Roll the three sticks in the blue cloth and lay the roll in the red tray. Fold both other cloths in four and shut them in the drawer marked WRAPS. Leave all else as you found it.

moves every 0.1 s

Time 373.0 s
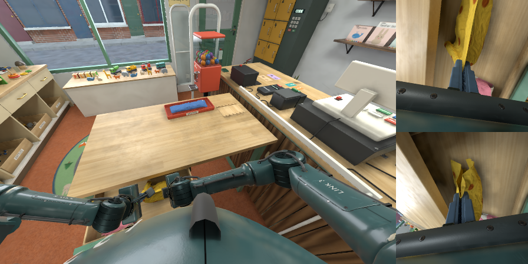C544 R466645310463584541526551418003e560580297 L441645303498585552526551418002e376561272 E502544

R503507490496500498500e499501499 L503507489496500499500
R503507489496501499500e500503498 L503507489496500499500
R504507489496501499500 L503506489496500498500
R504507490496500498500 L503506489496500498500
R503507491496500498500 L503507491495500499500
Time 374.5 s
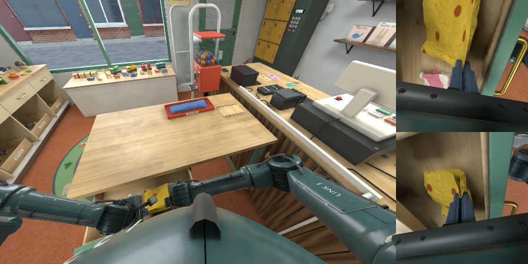C544 R470655299470593521529529409003e559583296 L444655291505595532529529409002e378563273 E502544

R500500500
R500500500499500500500 L500500500499500500500
R501499497497500499500 L501498497497500499500
R502497495496500499500 L502497495496500498500
R502496493495500498500 L502496493495500498500
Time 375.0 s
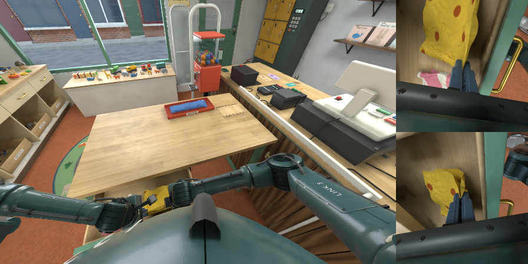C544 R471654298471594516529525408003e559583296 L445654290506596528529525408002e377562273 E502544

R502496494494500498500 L502496493494500499500
R501501496496500499500 L501501496496500499500
R501507499497500499500 L500506500497500499500
R500509500 L499509500
R500508501498500499500 L500508501498500500500
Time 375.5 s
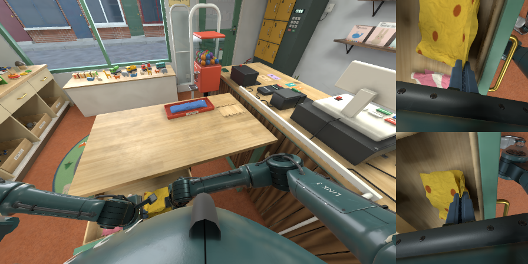C544 R471656297473596511530519406003e558583296 L445656289508597522529519406002e377562274 E502544

R500509500 L500509500498500500500
R500509501498500499500 L500509501498500499500
R500508500 L499508500
R500508500498500500500 L499508500498500499500
R500509500 L500509500
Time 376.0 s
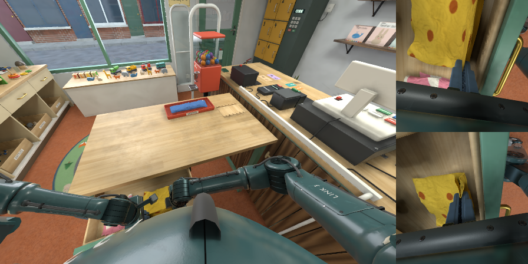C544 R471660297474596507530515406003e557584295 L445660289509598518530515406002e378563275 E502544

R500508501498500499500 L500508500498500500500
R500505501499500499500 L500505500
hold
L500500500
hold
R501500500500500500505 L499499500500500500510
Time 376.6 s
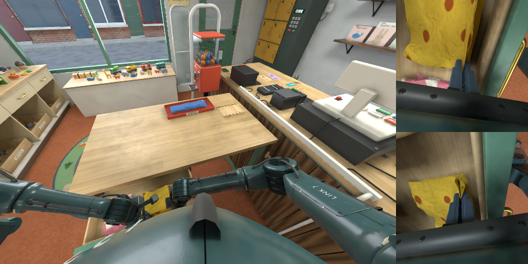C544 R471662297475597506530514406003e556585294 L445662289509598517530514406002e379564275 E502544

R500500500498500500500 L500499500498500499505
R500500500496500499507 L500500501497500498504
R499500501496500499500 L500500501496500499497
R499499501496500499505 L500499500495499499505e502494506
R499499500495500498500 L500499501495500499500
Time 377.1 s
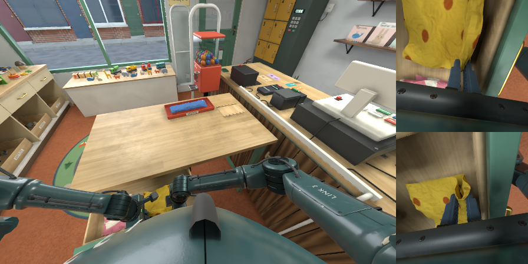C544 R471662297476597501530508405016e556585295 L445662289511599511530508405007e379562277 E502544

R500499500495500498500 L500499501496500498500
R500496500497500499500 L500497499497500498500
R501493499498500499500 L500493499497500499500
R501491498498500499500 L501491499
R501491499498500499500 L500491498498500500500
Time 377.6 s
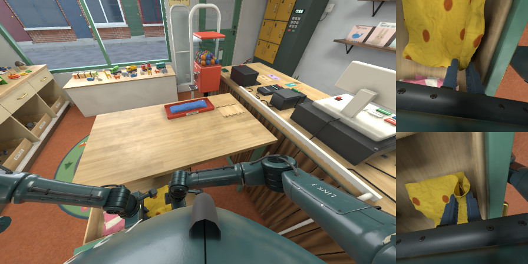C544 R471660297479598495531501405016e555583296 L445660289513599506530501405016e379559277 E502544

R501491499497500499500 L500491498498500499500
R501490499 L500490499498500499500
R501485500e503491506 L500485499
R501479501500500500503e504488508 L499479501500500500503
R500476501501500501500e505488508 L499476501501500501500
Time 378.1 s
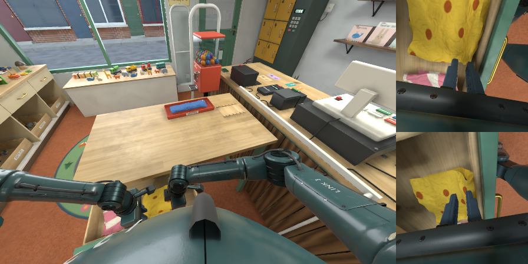C544 R472652297479598492531499405019e556579298 L445652288514599503530499405019e376555275 E502544

R500475502 L498475502
R500476508 L496476506
R500476513 L494477510
R499477515 L492477513
R499477515 L492477514
